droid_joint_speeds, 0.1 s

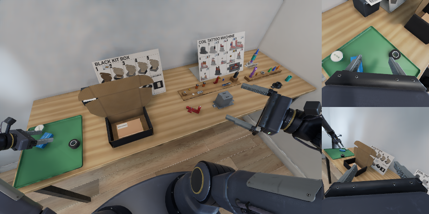R joints 26 -26 -50 122 52 92 33, 230 -363 403, 84 53 -12, 53 -74 40, 110. L joints 23 45 -23 77 48 59 64, 552 404 105, 40 -50 -77, -76 -65 3, 80. Torso joints 539. Base. Camera 42 -26 747, 58 -22 -78, -36 -93 0

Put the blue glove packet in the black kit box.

[0.00, 0.00, -0.01, 0.00, 0.00, 0.00, 0.00, 0.00, 0.20, 0.24, -0.16, -0.54, 0.04, -0.02, 0.40, 0.27, 0.000, 0.000, 0.000, 0.00]
